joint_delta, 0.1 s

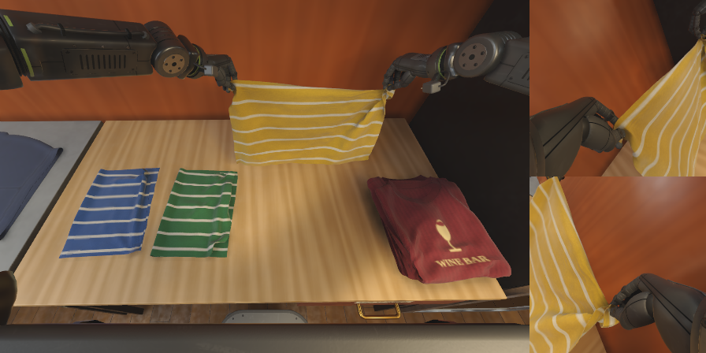R joints 114 59 -124 84 107 -26 -14, 652 -330 1142, 29 0 -96, 84 48 26, 0, tips 13 40 102, 19 48 105, 3 45 104, -11 42 103, -23 43 92. L joints 114 33 -125 87 91 -20 40, 651 85 1142, 13 -27 -95, -89 38 -23, 0, tips 15 -43 101, 18 -48 106, 4 -32 102, -11 -39 102, -23 -39 91. Torso joints 819. Base. Head 0 54. Camera 128 -1 1479, 58 0 -82, 0 -100 0

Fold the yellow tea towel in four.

R498504495508491509508500t506532476i497476487m501490495r500500500l500500500 L494503501507474503523500t505471477i497525487m501505497r500500500l500500500 B500500500 E500500
